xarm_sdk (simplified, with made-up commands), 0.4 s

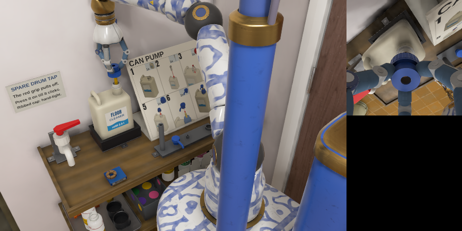R 604 -6 282, 0 0 -100, -95 -30 0, 29, tips 0 -21 146, 22 12 147, -18 11 146. Base. Camera -275 437 781, 64 -50 -59, -63 -77 -3
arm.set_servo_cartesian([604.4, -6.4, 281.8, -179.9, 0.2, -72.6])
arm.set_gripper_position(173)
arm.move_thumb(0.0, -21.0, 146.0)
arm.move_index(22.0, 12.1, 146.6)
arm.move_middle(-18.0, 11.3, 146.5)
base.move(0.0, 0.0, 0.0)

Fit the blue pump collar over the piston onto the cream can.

arm.set_servo_cartesian([604.4, -6.5, 245.8, -179.7, -0.2, -72.6])
arm.set_gripper_position(85)
arm.move_thumb(0.0, -8.7, 140.6)
arm.move_index(4.3, 0.8, 137.4)
arm.move_middle(-1.4, 3.9, 138.5)
